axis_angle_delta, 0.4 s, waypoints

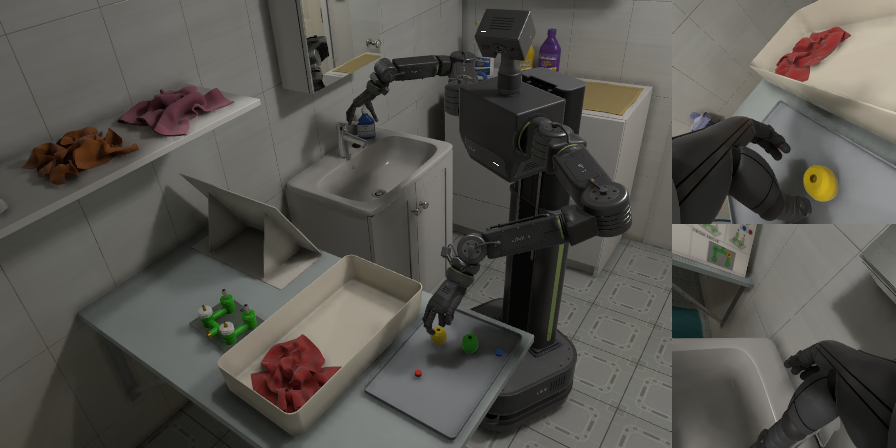R 273 -536 206, 0 0 -100, 90 -43 0, 81, tips 13 -10 103, 18 89 104, 3 90 105, -11 90 102, -24 88 86. L 529 388 80, 0 0 -100, -97 -25 0, 51, tips 13 -8 105, 20 -71 105, 6 -71 105, -9 -34 55, -18 -32 50. Base. Camera 1047 1219 1038, -27 -79 -55, -91 40 -11

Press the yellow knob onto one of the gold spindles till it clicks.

right position: 0.0 0.0 0.0; thumb: 0.0 0.0 0.0
left position: 0.0 -1.1 -1.4; rotation: -0.92 -0.01 -0.39 0.2; gripper: 5.1; thumb: 0.0 0.0 0.0; index: 0.0 0.0 0.0; middle: 0.0 0.0 0.0; ring: 0.0 0.0 -0.1; little: 0.0 0.0 0.0
base: 0.0 0.0 0.0
